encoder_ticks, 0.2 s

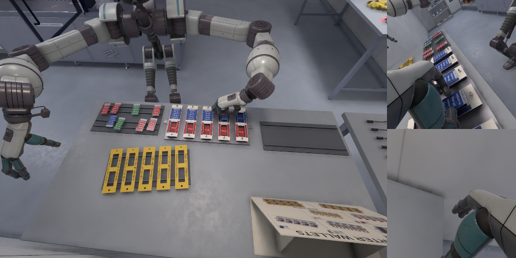R joints 131 45 -79 78 -122 87 -120, 949 -356 159, 0 0 -100, 86 -51 0, 119, tips 21 -14 152, 30 130 154, 6 130 155. L joints 128 66 -89 86 128 -85 -79, 715 398 39, 0 -2 -100, 16 99 -2, 15, tips 24 -33 133, 26 -82 135, 9 -55 81. Torso joints 275. Base. Camera 1284 214 761, -57 2 -82, 8 100 -3
3540,2556,1151,2934,656,3042,687,119,21,-14,152,30,130,154,6,130,155,3505,2797,1037,3029,3502,1081,1144,15,24,-33,133,26,-82,135,9,-55,81,275,0,0,2048

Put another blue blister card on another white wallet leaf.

3540,2555,1151,2934,656,3042,687,119,21,-14,152,30,130,154,6,130,155,3500,2800,1035,3037,3491,1091,1151,11,24,-35,132,26,-78,134,9,-55,81,275,0,0,2048
